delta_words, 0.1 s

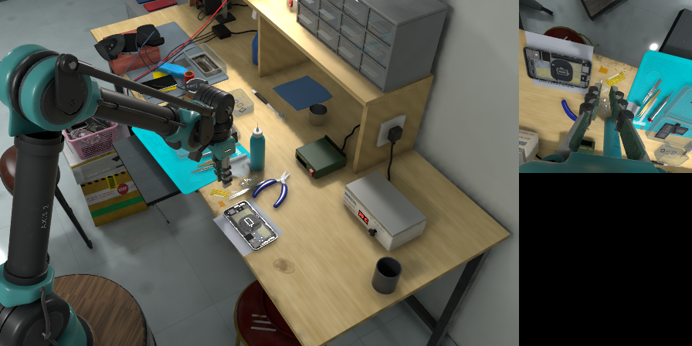R -97 1023 965, 4 100 1, -57 1 82, 17. Camera 1107, 0 72 69, 100 0 0

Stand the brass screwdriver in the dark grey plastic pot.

R left 33 away 44 tipaway 1
